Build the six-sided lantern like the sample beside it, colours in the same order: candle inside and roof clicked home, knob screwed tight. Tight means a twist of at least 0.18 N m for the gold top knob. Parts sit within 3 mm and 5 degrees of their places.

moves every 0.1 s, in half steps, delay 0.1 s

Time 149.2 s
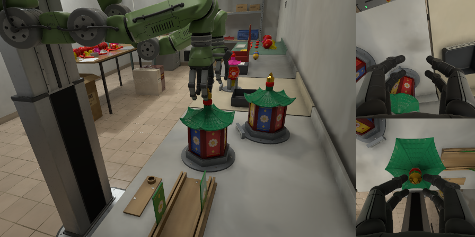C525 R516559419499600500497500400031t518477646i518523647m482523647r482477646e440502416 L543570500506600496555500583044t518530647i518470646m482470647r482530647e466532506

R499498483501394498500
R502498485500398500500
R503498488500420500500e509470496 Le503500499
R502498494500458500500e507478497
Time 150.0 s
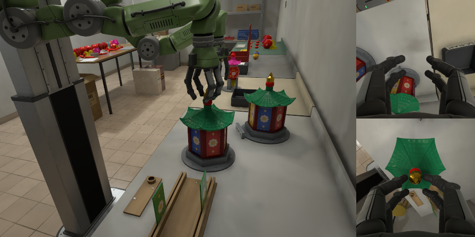C525 R518558415500600500567500426030t518477646i518523647m482523646r482477646e440497414 L544570500506600496555500583044t518530647i518470646m482470647r482530647e466532506

R498494499
Rt500504500i500495500m500495500r500504500
Rt500499500i500495500m500496500r500504500
R496498500500508500500i500500499r500504500
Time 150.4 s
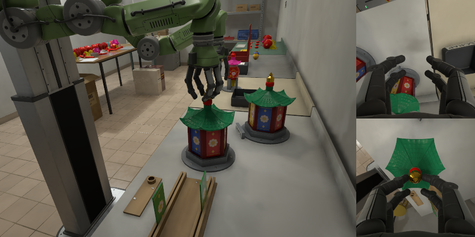C525 R518558415500600500567500426024t518480646i518519647m482518647r482481646e440496414 L544570500506600496555500583044t518530647i518470646m482470647r482530647e466532506

R494498506500546500500t500503499i500495498m500496499r500503499
R491500511500586500500t500509498i500489496m500491496r500508497e498524503
R491500514500604500500t500512496i500483493m500486493r500513494e500530504 Le504498500
R493498515500608500500
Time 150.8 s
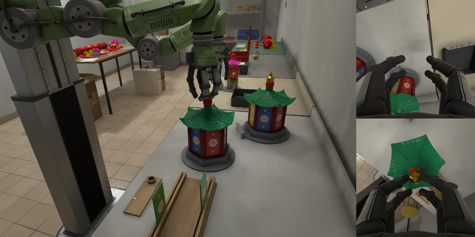C525 R517558417500600500530500405021t518481646i518518646m482511644r482487644e440501415 L544571501506600496556500583044t518530647i518470646m482470647r482530647e467533506

R498498515500608500500t500512496i500483494m500492497r500508497
R502498515500608500500
R505498515500610500500
R507500511498608499500
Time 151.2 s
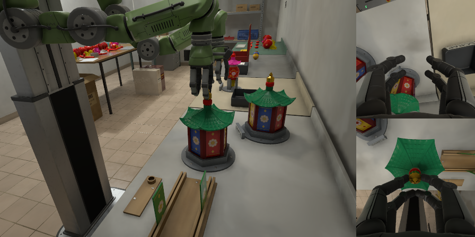C525 R517558421499600500444500417020t518482646i518517646m482505642r482493642e441505416 L543570500506600496555500583044t518530647i518470646m482470647r482530647e466532506

R511500509498608499500e516508505
R512500507500608500500e518504502
R514498504500608500500
R513498501500610500500
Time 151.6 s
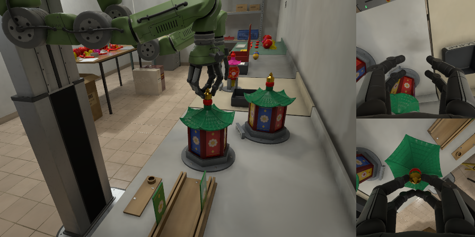C525 R520558423499600500404499473020t518482646i518518646m482505642r482493642e444506417 L544570501506600496556500583044t518530647i518470646m482470647r482530647e467533506

R514500497501610498500
R513500494501608498500
R513498491500608500500
R510500488500608500500
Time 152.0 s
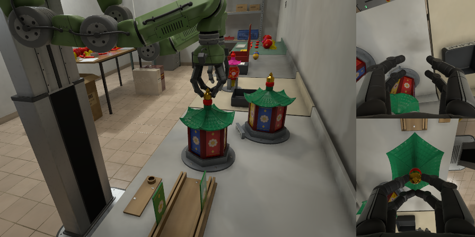C525 R524558422500600500420499560020t518482646i518518646m482505642r482493642e448509417 L544570500506600496555500583044t518530647i518470646m482470647r482530647e467533506

R508500484500608500500
R505500484500608500500
R502500482498610499500
R498500480500608500500
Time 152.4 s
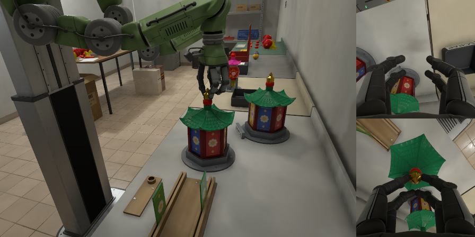C525 R525558419500600500488500599020t518482646i518518646m482505642r482493642e450512416 L544570501506600496555500583044t518530647i518470646m482470647r482530647e467533506

R496498481500608500500
R493500481500608500500
R489500484500608500500
R487498487500608500500
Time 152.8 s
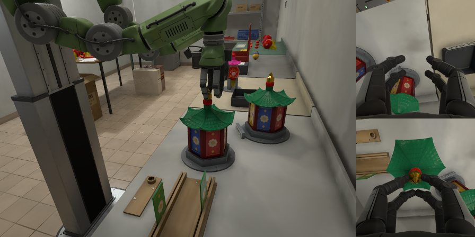C525 R525558415500600500563500578020t518482646i518518646m482505642r482493642e450515414 L544570501506600496555500583044t518530647i518470646m482470647r482530647e467533506

R483500489498608499500
R482500491498608499500i499482493
R482500495500608500500
R481500497502608501500
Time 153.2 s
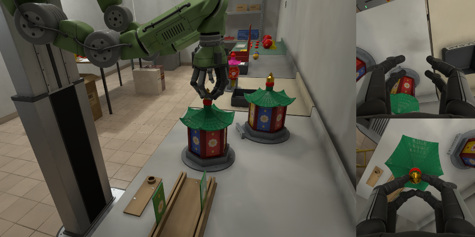C525 R522558414501600500598499518020t518482646i518517646m482505642r482493642e447519414 L544570501506600496555500583044t518530647i518470646m482470647r482530647e467533506

R481500500500610500500
R481500504500608500500
R483500508500608500500
R485500509500602500500
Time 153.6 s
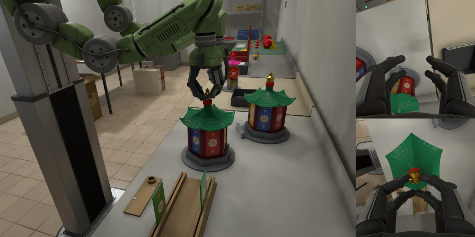C525 R518558415501600500581499442020t518482646i518517646m482505642r482493642e445523414 L544570501506600496555500583044t518530647i518470646m482470647r482530647e467533506

R490498505500564500500
hold
hold
R497500498500500500500
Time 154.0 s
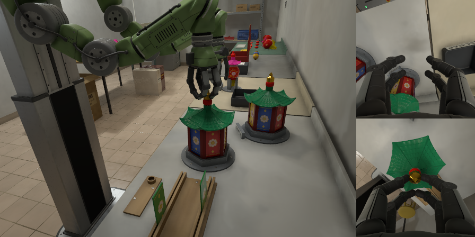C525 R517558416500600500553499415020t518481646i518517646m482505642r482493642e445524415 L544570501506600496555500583044t518530647i518470646m482470647r482530647e467533506

hold
hold
Rt501508497i499487495m500497499r500504499
Rt500503499i500495499m500499500r500501500
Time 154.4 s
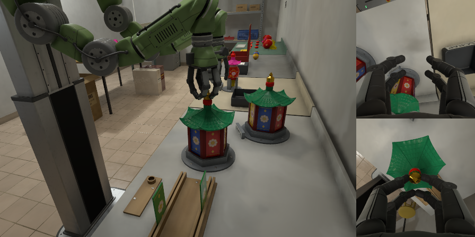C525 R517558416500600500553499415020t518481646i518517646m482505642r482493642e445524415 L544570501506600496555500583044t518530647i518470646m482470647r482530647e467533506

Rt500499500i500501500m500501500r500499500
Rm500501500r500499500
Rt500499500i500502500m500502500r500498500
R498498499500492500500t500498500i500502500m500503500r500497500
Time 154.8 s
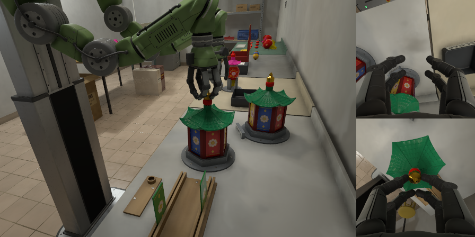C525 R517558416500600500553499415023t518479646i518519647m482507643r482491643e445524415 L544570500506600496555500583044t518530647i518470646m482470647r482530647e467533506

R502498494500456500500t500496500i500504500m500504500r500496500
R506498490500416500500
R509498489500396500500t500499500m500509502r500492502
R513498491500392500500t500501500m500511503r500491503
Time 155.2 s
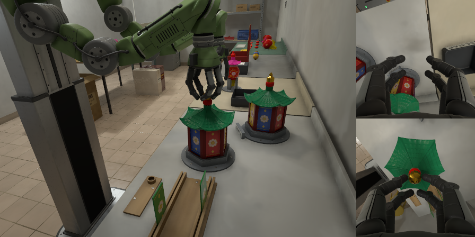C525 R519558414500600500588500453031t518476647i518522647m482511643r482487643e446522414 L544570500506600496555500583044t518530647i518470646m482470647r482530647e467533506

R513496494500392500500m500510503r500492503e511474498 Le503500499
R513496499500392500500m500507502r500494502
R512498503500392500500
R514498504501392498500
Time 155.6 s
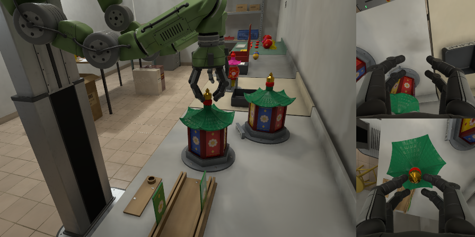C525 R522558414500600500598500522030t518477646i518523647m482521646r482479646e448517414 L544570500506600496555500583044t518530647i518470646m482470647r482530647e467533506

R512498507501392498500m500502501
R508498510500392500500
R504498512500392500500
R503498514501390498500
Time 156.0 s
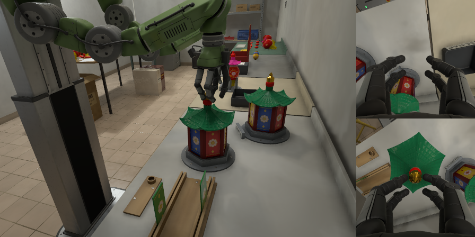C525 R525558416500600500552500585030t518477647i518523647m482523647r482477647e450514415 L544570500506600496555500583044t518530647i518470646m482470647r482530647e467533506

R500498514501390498500
R497498517500392500500
R493498515500392500500
R491498514500392500500
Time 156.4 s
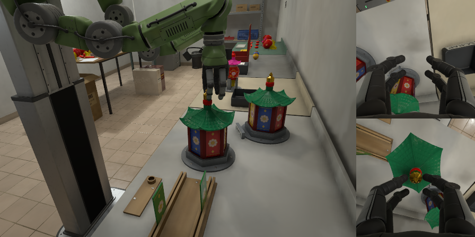C525 R525558419500600500474500596030t518477647i518523647m482523647r482477647e449511416 L544570500506600496555500583044t518530647i518470646m482470647r482530647e467533506

R487500513500392500500
R484500511501392498500
R483498508501392498500e486484503 Le503500499
R482498505500392500500
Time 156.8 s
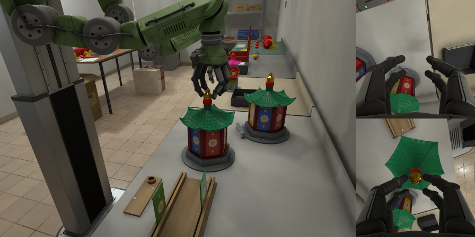C525 R523558422500600500412500548030t518477647i518523647m482523647r482477647e446509417 L544571501506600496555500583044t518530647i518470646m482470647r482530647e467533506

R481498500500392500500
R481498497500392500500
R480498494500392500500
R481498493500392500500
